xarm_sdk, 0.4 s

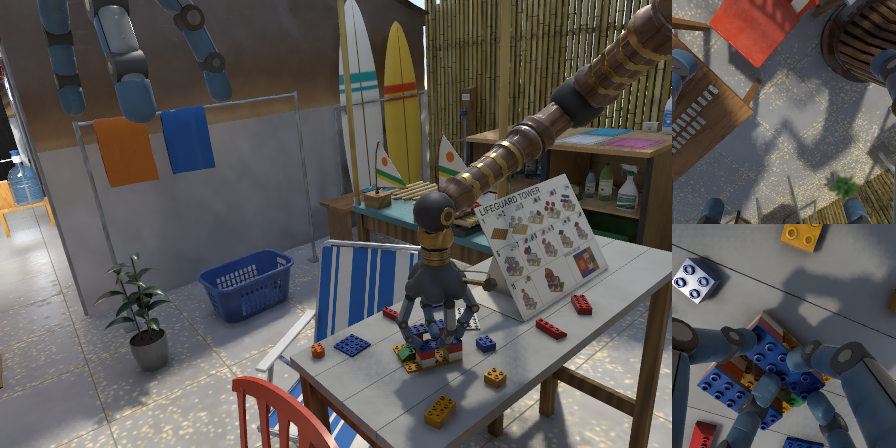R 493 -94 67, 0 0 -100, 43 90 0, 75, tips 0 -47 177, 18 -1 178, 0 47 178, -17 -1 178. L 369 479 633, 0 0 -100, 0 -100 0, 195, tips 0 110 179, 110 0 179, 0 -110 179, -110 0 179. Base. Camera -65 572 642, 75 -57 -33, -63 -77 -10
right.set_servo_cartesian([492.9, -93.8, 66.5, -179.9, -0.1, 154.4])
right.set_gripper_position(327)
right.move_thumb(0.0, -47.5, 177.5)
right.move_index(18.3, -1.3, 177.8)
right.move_middle(-0.2, 47.4, 177.8)
right.move_ring(-17.2, -1.1, 177.9)
left.set_servo_cartesian([369.2, 478.6, 633.0, 179.9, -0.1, -0.1])
left.set_gripper_position(850)
left.move_thumb(0.0, 109.8, 178.8)
left.move_index(109.9, 0.0, 178.8)
left.move_middle(0.0, -109.9, 178.8)
left.move_ring(-109.8, 0.0, 178.8)
base.move(0.0, 0.0, 0.0)

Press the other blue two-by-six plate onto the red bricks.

right.set_servo_cartesian([492.5, -93.9, 82.0, -180.1, -0.2, 154.5])
right.set_gripper_position(396)
right.move_thumb(0.0, -55.6, 179.3)
right.move_index(55.2, -0.4, 179.2)
right.move_middle(-0.3, 55.3, 178.8)
right.move_ring(-55.4, -0.4, 178.6)
left.set_servo_cartesian([367.9, 478.7, 633.4, 179.9, -0.1, -0.1])
base.move(0.2, 0.0, 0.0)
